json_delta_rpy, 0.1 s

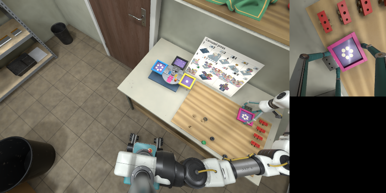R 483 -728 20, 0 0 -100, -17 98 0, 98, tips 0 -34 199, 80 47 198, -34 21 200. Base. Camera 133 -3 959, 36 6 -93, 16 -99 -1

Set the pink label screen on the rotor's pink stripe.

{"arm": {"grip": 0.47, "thumb": {"thumb_x": 0.0, "thumb_y": 4.6, "thumb_z": -1.0}, "index": {"index_x": -5.5, "index_y": -3.9, "index_z": 0.8}, "middle": {"middle_x": 5.9, "middle_y": -3.0, "middle_z": -2.1}}}
